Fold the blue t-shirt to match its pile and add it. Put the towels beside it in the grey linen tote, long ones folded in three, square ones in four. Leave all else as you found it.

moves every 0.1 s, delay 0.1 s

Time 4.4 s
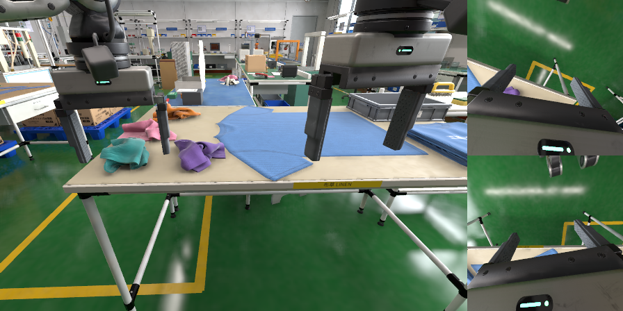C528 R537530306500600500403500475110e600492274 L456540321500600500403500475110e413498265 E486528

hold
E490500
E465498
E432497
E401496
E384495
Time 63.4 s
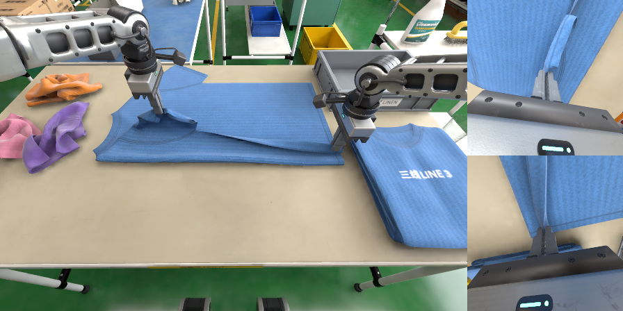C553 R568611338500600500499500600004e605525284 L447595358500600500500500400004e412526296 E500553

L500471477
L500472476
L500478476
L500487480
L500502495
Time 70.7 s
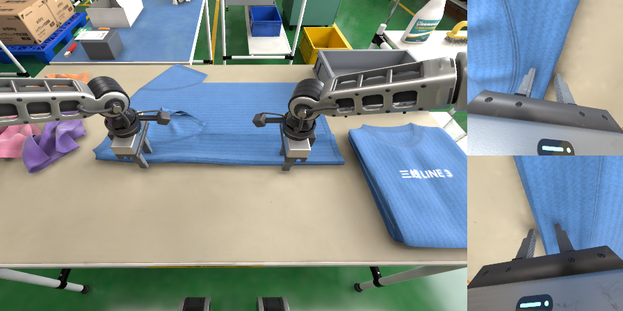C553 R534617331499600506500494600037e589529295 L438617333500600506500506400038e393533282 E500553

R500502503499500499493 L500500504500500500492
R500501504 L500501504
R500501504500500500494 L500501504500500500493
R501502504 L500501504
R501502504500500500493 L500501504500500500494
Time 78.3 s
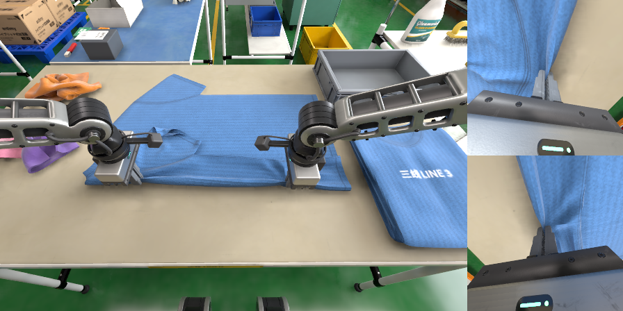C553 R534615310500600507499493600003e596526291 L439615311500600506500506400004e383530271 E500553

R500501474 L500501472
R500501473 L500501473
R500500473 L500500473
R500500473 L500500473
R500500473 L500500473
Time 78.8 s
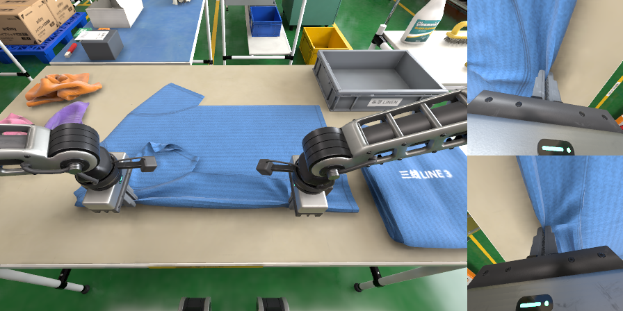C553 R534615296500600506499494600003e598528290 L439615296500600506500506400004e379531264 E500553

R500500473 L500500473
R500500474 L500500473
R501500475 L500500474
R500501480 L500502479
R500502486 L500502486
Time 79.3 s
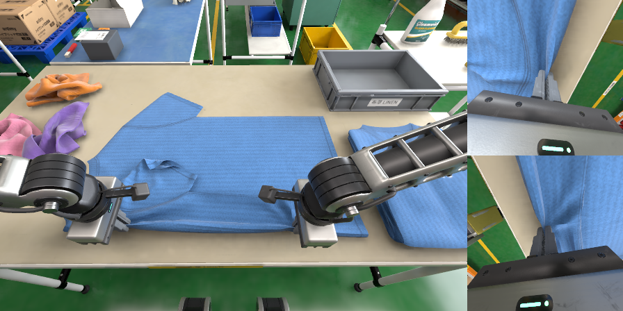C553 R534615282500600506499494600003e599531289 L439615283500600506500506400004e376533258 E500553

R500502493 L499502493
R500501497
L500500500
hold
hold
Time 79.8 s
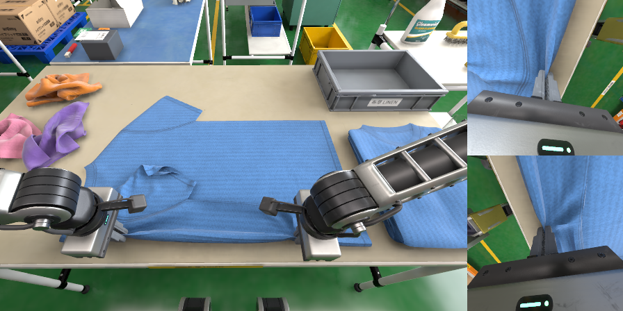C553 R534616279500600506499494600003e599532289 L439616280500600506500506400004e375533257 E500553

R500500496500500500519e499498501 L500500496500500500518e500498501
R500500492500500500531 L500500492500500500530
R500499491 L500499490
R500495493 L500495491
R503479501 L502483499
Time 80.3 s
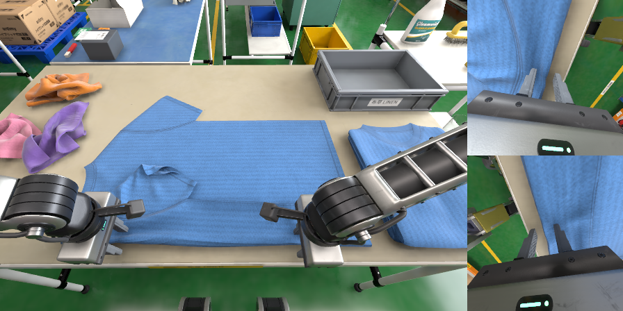C553 R534615276500600506499494600034e598532289 L439615276500600506500506400034e375532256 E500553

R504466509 L502483503
R503474507 L501492502
R501490503
hold
hold
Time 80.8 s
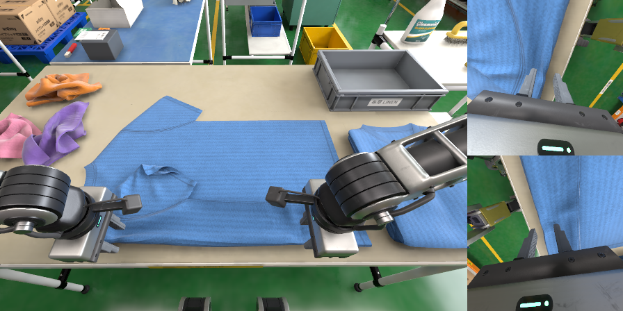C553 R535605279500600506499494600034e602525287 L439611277500600506500506400034e374531255 E500553

R506498514498500500500 L503499517499500500500
R512495529497500500503e514487488 L505499534497500500497
R514493537497500501500e514484487 L507498542497500500500
R514493536 L507498541498500500500
R513492535498500500500 L507498540498500500500
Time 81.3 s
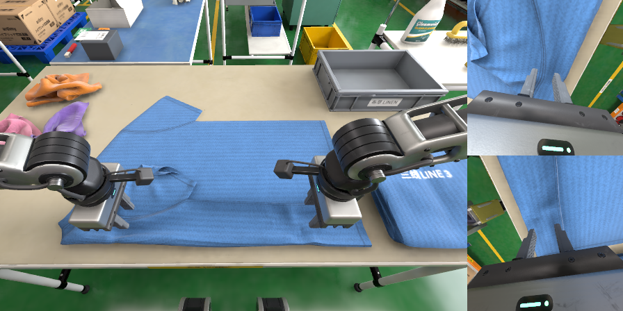C553 R540603292499600502499498600037e607520282 L442610293500600502501502400031e379530266 E500553

R513493533497500500500 L507498539498500500500e516495525
R508496521 L504498525
R503499508
L499500500500500500500
hold
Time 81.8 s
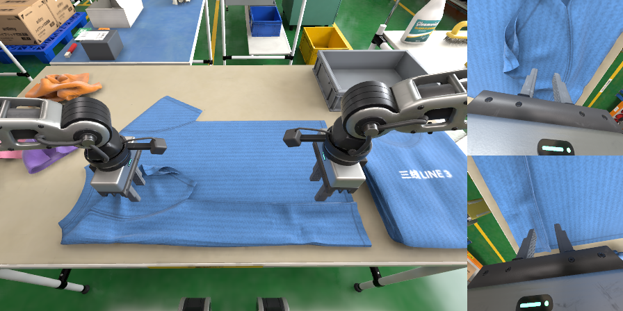C553 R544601301499600500499500600037e608519281 L443609303500600500501500400031e384529273 E500553

R500500500
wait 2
L500500499
hold
L499501499
hold
L500500500
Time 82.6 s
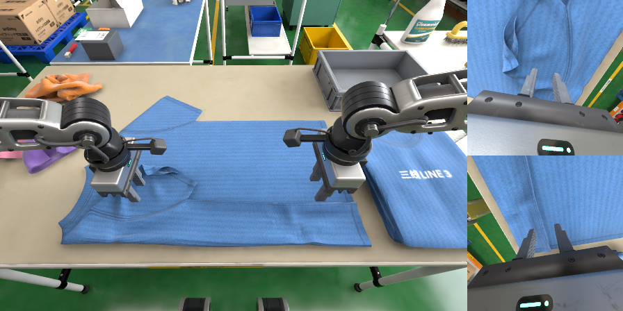C553 R544601301500600500499500600037e608519281 L443610303500600500501500400031e383529272 E500553

hold
R502500505 L500503504
R505499514 L500510510
R508497522 L500515515
R509497524 L500517516
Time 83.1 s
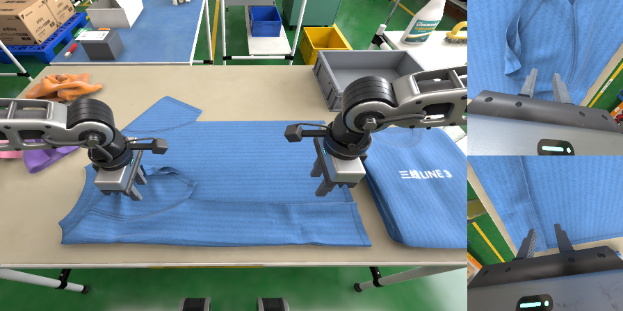C553 R546600306500600500499500600037e608518281 L443613307500600500501500400031e385530274 E500553

R510498525 L500513519
R511499527 L501506523
R511500529 L501501527500500500497
R511500529 L500500528
R511500529 L500500528
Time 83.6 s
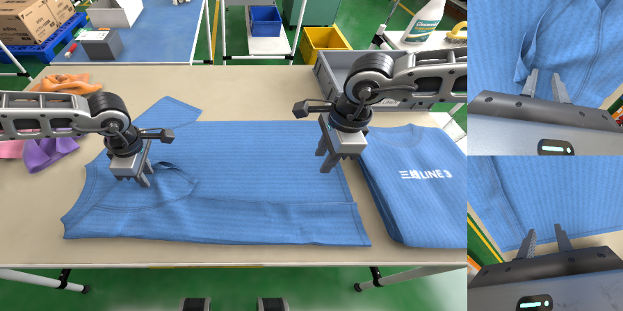C553 R551600321500600499499501600037e607519282 L443617319500600499501499400028e390532280 E500553

R512500529e492498507 L500500528
R512500530e492499507 L500500527e512499511
R511500530 L500500527
R510501526 L500496526502497500503
R508502521 L499491522503491499503
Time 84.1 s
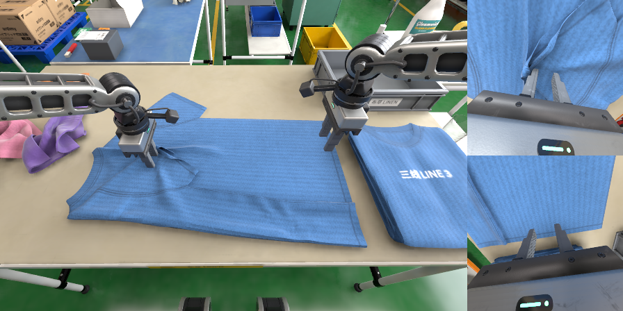C553 R557600336499600499499501600037e602520286 L443616333500600500502500400031e397532286 E500553

R507502517 L498485520505486499497
R506502515 L498483519505485500500
R506502515 L499483519505485500500
R506502516 L499483519505485499500
R505502514 L499486519505485498500
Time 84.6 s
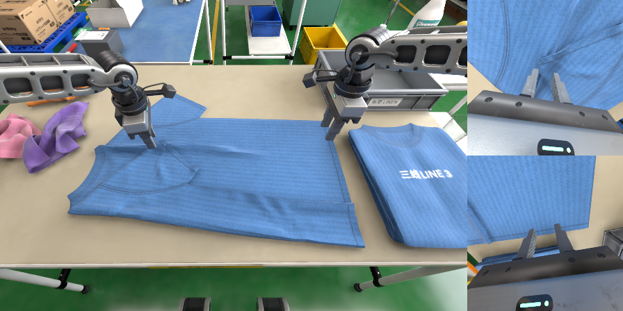C553 R560601345499600499499501600037e599522289 L442607344500600508528508404028e398530287 E500553

R503502511 L499493520505485496500
R502502509 L500498521506485495503
R502502509 L499500522506484494500
R503503509 L499499522506484494500
R503503509 L499499522506484494500
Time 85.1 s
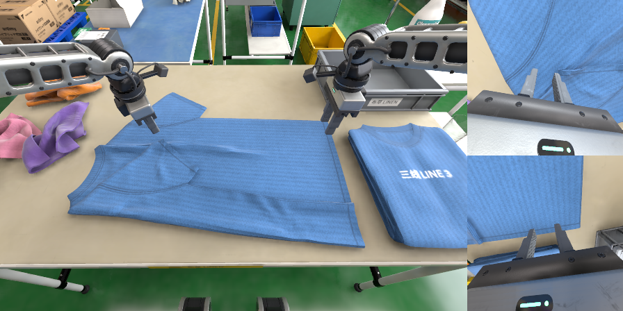C553 R562602350500600499499500600037e596524291 L442605355505598519555513418031e399531288 E500553

R503502509 L500499522506484495500
R503502509 L499499521506484495500
R502502509 L499499521506485494500
R502502508 L499499522506485494500
R502502509 L500499522506484494500
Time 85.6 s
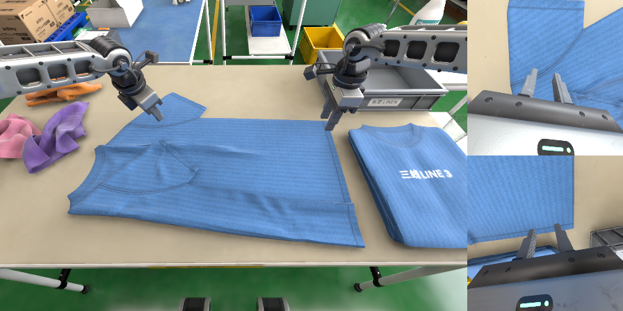C553 R563603355500600500499500600037e593525293 L441605367508595531578514439031e402533290 E500553

R503503509 L500499522506484494500e507500504
R502503509 L499499521506484495500
R503503508 L499498522507484495500
R503502509 L499498522507484494500
R503502509 L499499522506484494500
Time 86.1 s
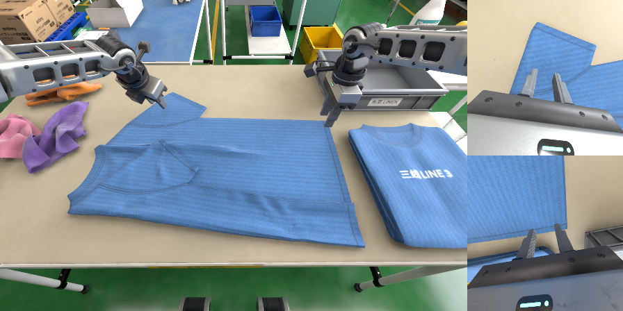C553 R565605360500600500499500600037e589528295 L441604378506590544594510466031e406534292 E500553

R502502509 L500499521506485495500
R502503508 L500499521506485495500
R503503509 L499498522506484494500
R503502509 L499499522506484494500
R502501507 L500499517505488496500
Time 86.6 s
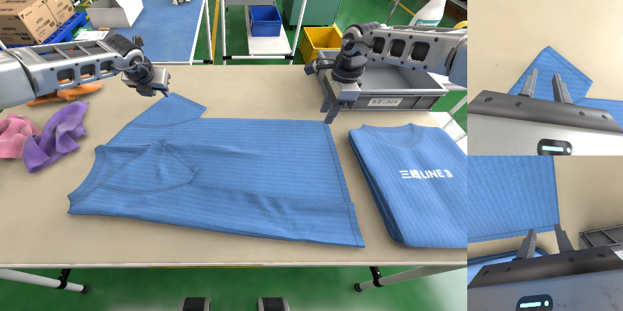C553 R566606364499600500499500600037e584530298 L440603390501584554600502495031e414537296 E500553

L500499508503494498500
R500501501
hold
hold
hold
hold
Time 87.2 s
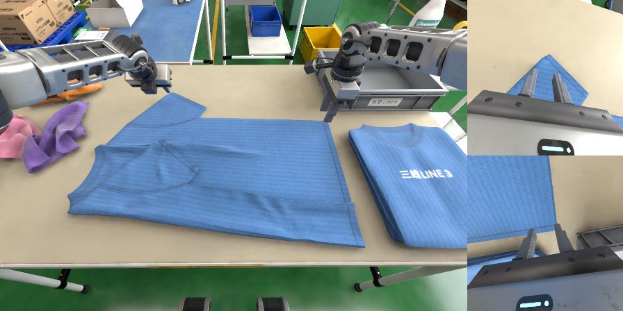C553 R566606365500600500499500600037e583531298 L440603392500583556600500501031e415537296 E500553

L500500501
hold
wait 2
L497498480496503502500
L494496460493507504500
L490494451492508504500
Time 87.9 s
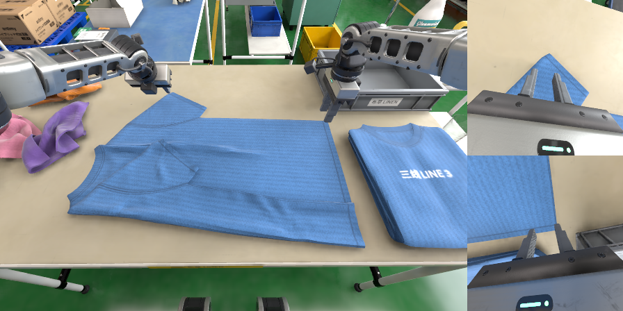C553 R566606365500600500499500600037e582531298 L440603386500585553600502497031e408535293 E500553

L491495451492508504500
R500500500 L492496452491508504500
L492496451491509504500e473487480
L491496451491509504500e474487478
L491495451491508504500e477488479
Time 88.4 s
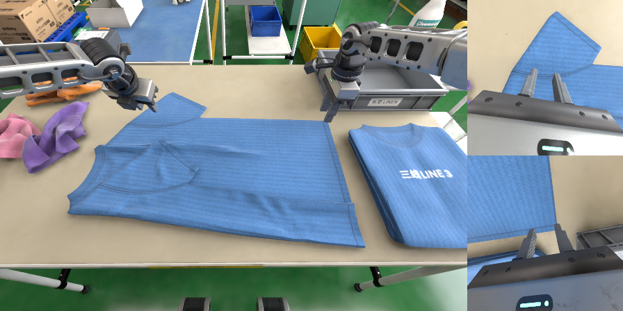C553 R566606365500600500499500600037e583531298 L436600361501591541598508481031e392528282 E500553

L492496451491508504500
L492497451491508504500
L493503451490508503500
L494510451489507502500
L495514452489507501500
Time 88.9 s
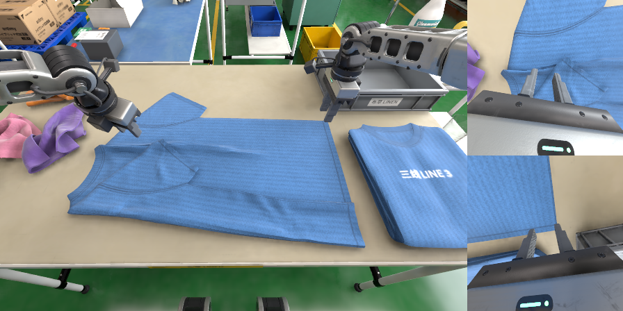C553 R566606365500600500499500600037e583531298 L432599335500597526594509466031e382526271 E500553

L495514453489507501500
L496513453489507501500
L496513452489506501500e491499485
L496513452489506501500
L496513456490506501500
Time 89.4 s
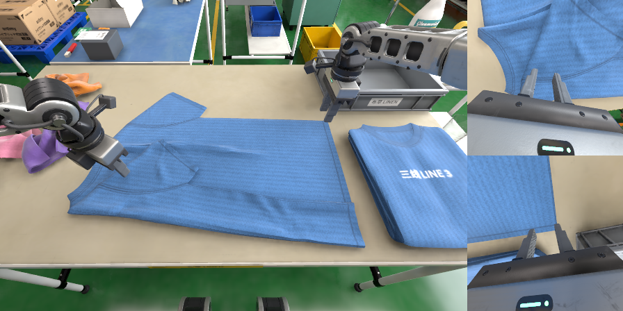C553 R566606365500600500499500600037e583531298 L430606310500600507589503454031e377527262 E500553

L497516471494504500500
L499517488
L500518497499500500500
L500516497
L500510491
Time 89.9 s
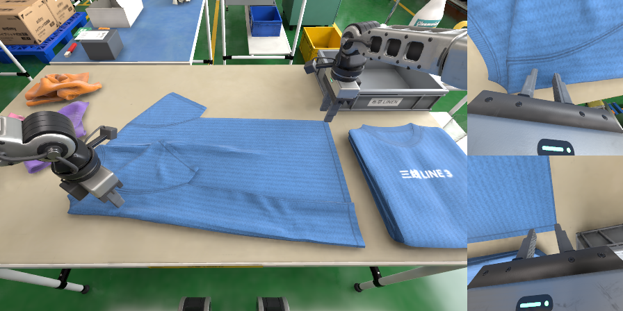C553 R566606365500600500499500600037e583531298 L429615300500600500586500449031e377530261 E500553

L500504484500500500497
L500501480500500500496
L500501479500500500509
L500500480
L500500480
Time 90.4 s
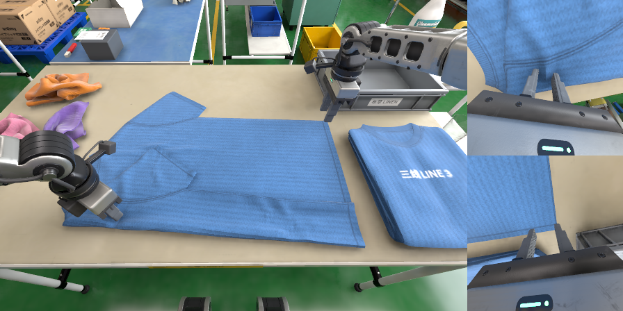C553 R566606365500600500499500600037e583531298 L429616291500600500586500449030e374530255 E500553

L499501480
L499501481
L500500488
hold
hold
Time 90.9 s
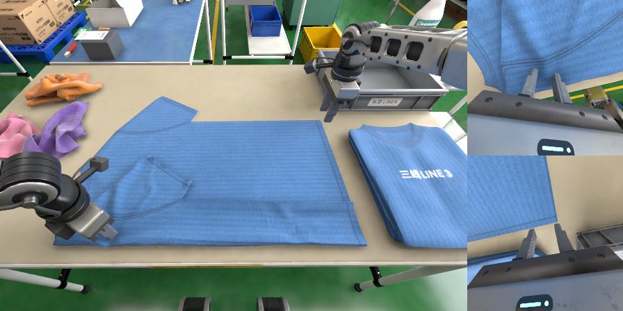C553 R566606365500600500499500600037e583531298 L429616283500600500586500449030e372531250 E500553

hold
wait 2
L500491506
L500482513
L502479525502497500500
L503482534504493500500e505492516
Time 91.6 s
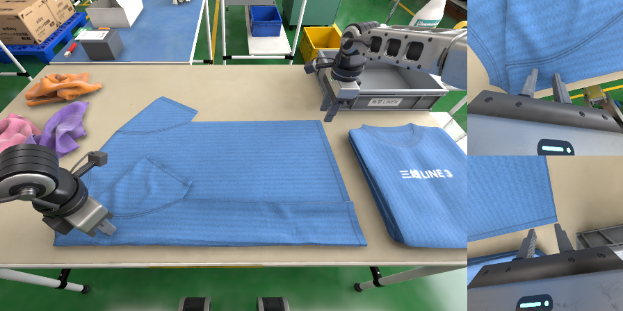C553 R566606365500600500499500600037e583531298 L429612286500600500586500450030e373529251 E500553

L504484539504491500500
L504485540504491499503
L504485540505491499500
L504486540505491500500
R499501500 L504492543506492499500
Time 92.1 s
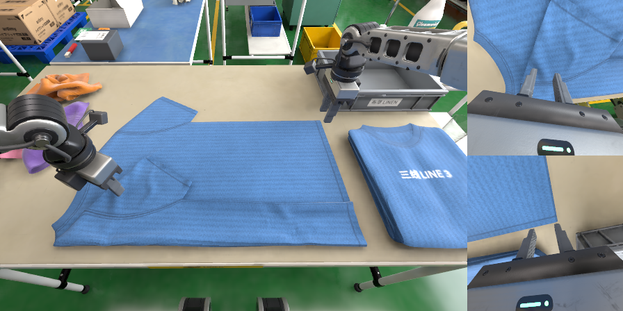C553 R566606365500600500499500600037e583531298 L431603307500600508593503464033e377527262 E500553

R498502501 L504500548508494498500
R497503501 L503504550509495498500e513499522
R497503501 L503504550509495498500e515501522
R498503500 L503503550509495498500e515502521
R497503500 L503504549509495498500e515505519
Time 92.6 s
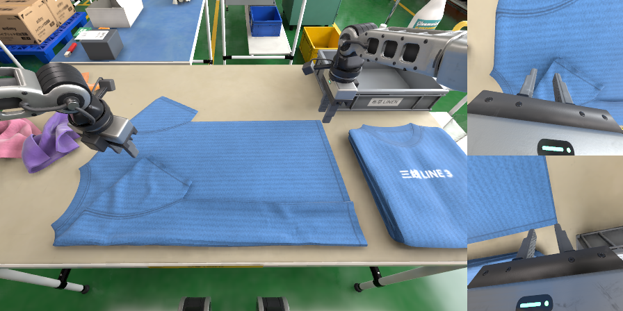C553 R565607365500600500499500600037e581532298 L433603332501598521597504476033e384527273 E500553

R497503500 L503504550509494498500
R497503501 L504504550509494498500
R498503501 L504504550509495498500
R498503500 L503504550509495498500
R498503500 L503504550509495498500
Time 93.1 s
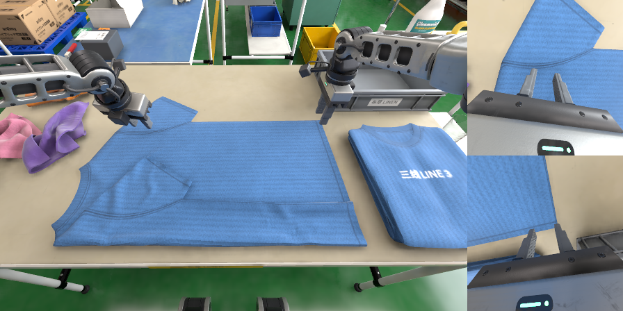C553 R564609366500600500499500600037e580533299 L434605359502593536599503486033e395532284 E500553

R497503500 L503504550510495499500
R497503501 L503504549510494499500
R497503500 L503504549509494498500
R498503500 L504504548508495498500
R498503500 L503504546508496499500
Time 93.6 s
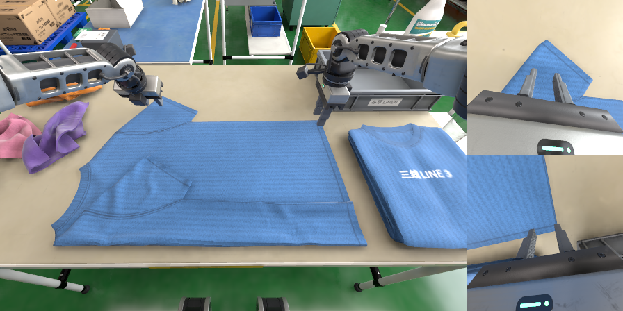C553 R562610366500600500499500600037e579534299 L436607385501586550600501497033e412539295 E500553

R498506501 L502508532506497499500
R499509500 L500512515
R500511500 L499513505
R500511500 L500514503
R500511500 L500514504
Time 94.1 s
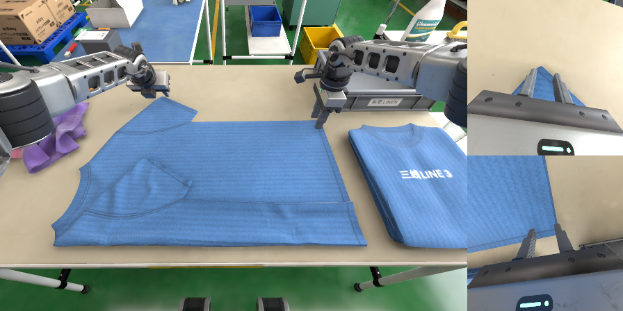C553 R562615366500600500499500600037e577537299 L437612397500583556600500501033e427545298 E500553

R500511500 L500514503
R500508500 L500509501
L500504500501500501497
hold
hold
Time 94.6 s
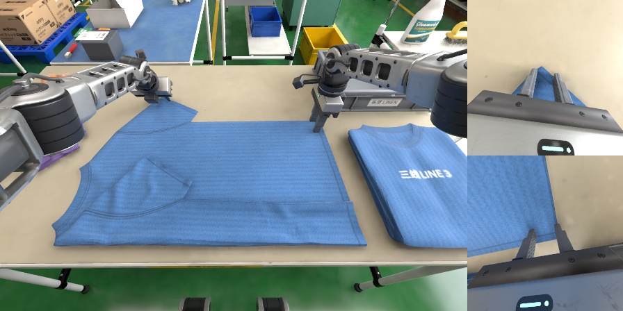C553 R562618366500600500500500600037e575539300 L437616398499582557600500500030e432548299 E500553

L499503500499500500500
hold
hold
R500504498 L500503500500500500503
R500504497500500500494
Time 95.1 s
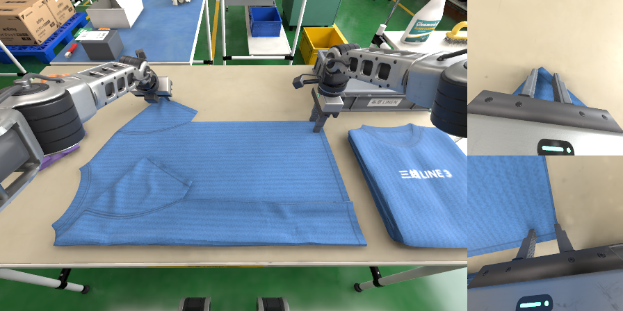C553 R562618366500600500499500600037e576538300 L437616398500582557600500500030e433548299 E500553

R500504496
R500504495500500500492 L499503499499500500492
R501504495
R501504495499500500494 L499503499499500501493
R501504495
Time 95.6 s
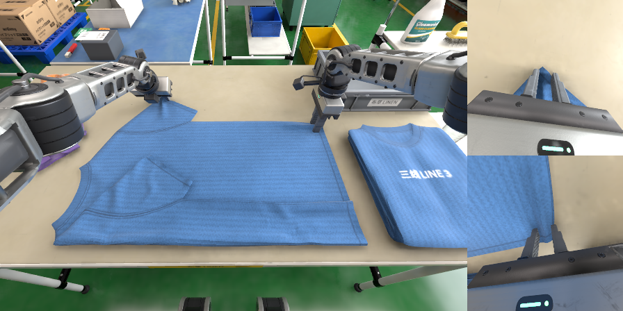C553 R562617364499600500499500600018e579537299 L437616398500582557600500500019e433548299 E500553

R500504495500500500494 L500503500499499500493
R500504495
R500504495499500500497
R501504496
hold
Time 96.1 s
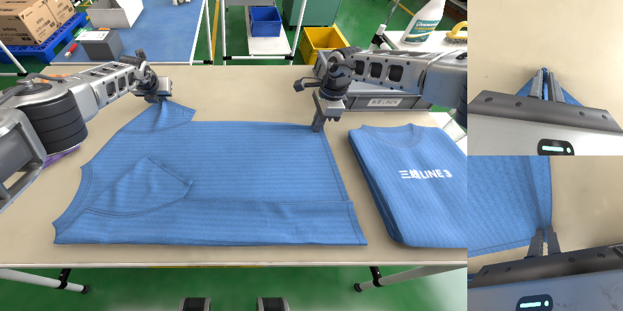C553 R562617363499600500500500600009e581536298 L437616398500583556600500501012e434548299 E500553

hold
R501504499500500499495 L500502499500500500494
R501504499500500499495 L500502499500500500494
hold
hold
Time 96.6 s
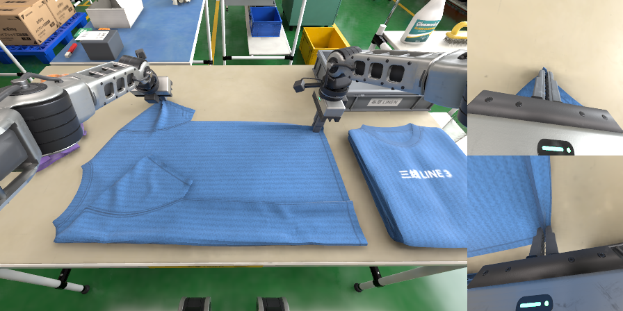C553 R562617362500600500500500600004e582536298 L437616398500582557600500501004e432548299 E500553

hold
R501504499499500500490
hold
hold
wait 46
R501499499 L500492497
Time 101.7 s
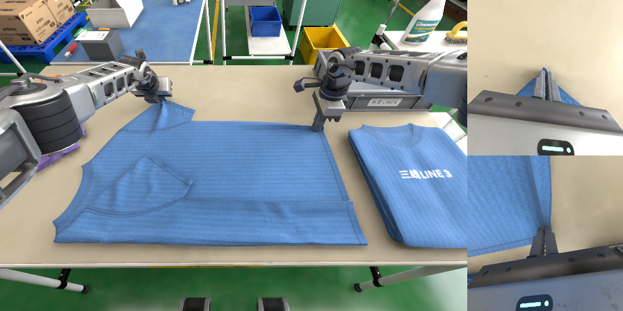C553 R562617362499600500500500600004e581536298 L437616398500582557600500501004e432548299 E500553

R501495498 L500481494
R500490498 L498474492
R500489498 L499475492
R501493499 L500485495
hold
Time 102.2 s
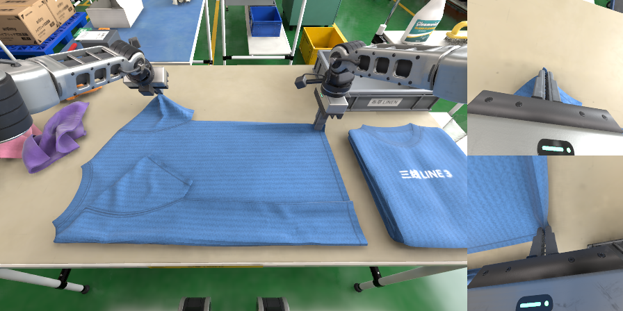C553 R562614361500600500500500600004e584534297 L437606395499582557600500501004e418540297 E500553

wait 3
L500500500
hold
hold
R500496498 L500487494506500501500e480486495
R500492496e506490498 L500475487511500501500
R500488493 L499468478511500500500
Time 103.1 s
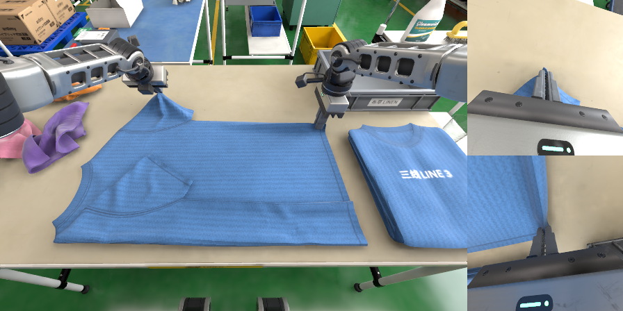C553 R562612361500600499499501600004e585532297 L437602393499579561600501501004e410535294 E500553

R500488492 L500468473508500499500
R500489490 L500470468506500500500
R500489489 L500472464506500500500
R500491488 L499476459505500500500
R501492487 L499480456504500500500
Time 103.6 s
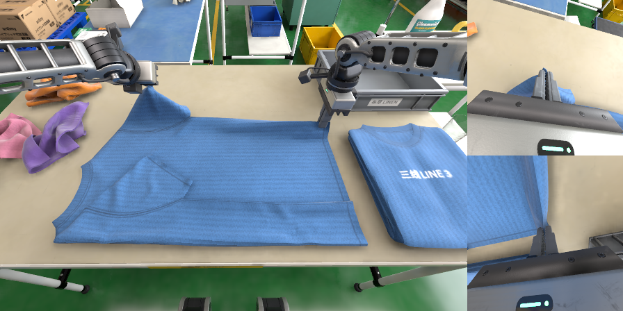C553 R562607356500600500500500600004e591526294 L437587376499570572600500501004e392528282 E500553

R500494486 L500485454503500500500
R500495485 L500489451502500500500
R500497484 L499494449501500500500e479497472
R500498484 L499499449e482498473
R500500485 L500503452e485502475
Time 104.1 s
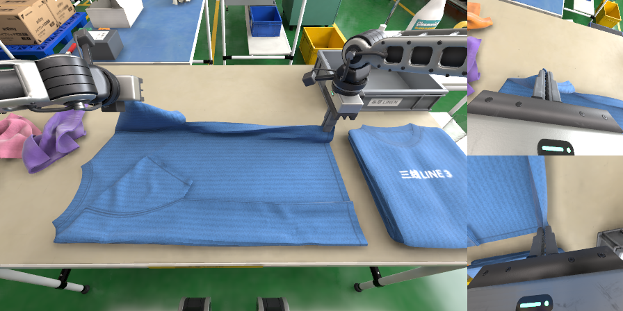C553 R562604348500600500500500600004e598523290 L437580351500566575600500501004e380527267 E500553

R501502486 L500508455e487504477
R500503486 L499512457495500500500e490503480
R500504486 L499516459490500501500e493500486
R500506486 L499520461487500501500
R501507488 L500523463486500500500
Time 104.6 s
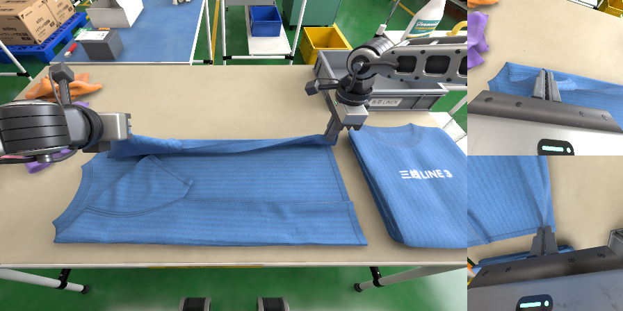C553 R562605340500600500500500600004e602523287 L437585327499572569600500500004e375528257 E500553

R500508489 L500526466486500500500
R500509489 L500528469485500500500
R500510490 L499530474486500500500
R500510492 L500530478486500500500
R500510494 L500528482487500500500
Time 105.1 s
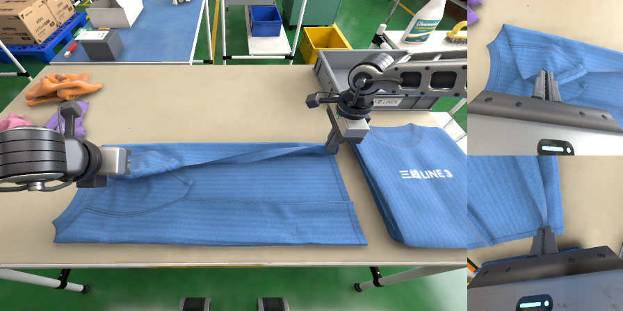C553 R562610335500600500500500600004e604524285 L437600311500587549600500501004e375530256 E500553

R500509496 L500525487489500500500
R500507498 L500520491493500500500
R500505498 L500515494496500500500
L500508497e503499505
L500503499e501497503
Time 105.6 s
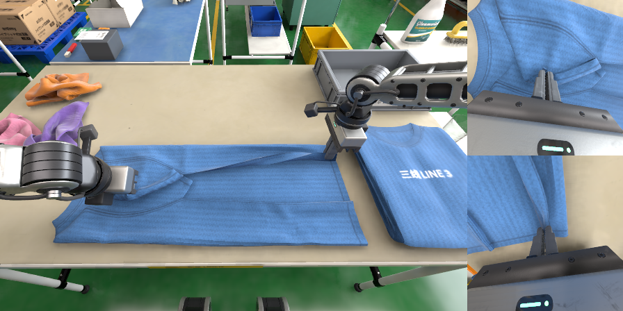C553 R562613333500600500500500600004e605526285 L437611305500594535600500501004e376532259 E500553

L500500500500500500500e500498501
Le500502499
R500500500
hold
hold
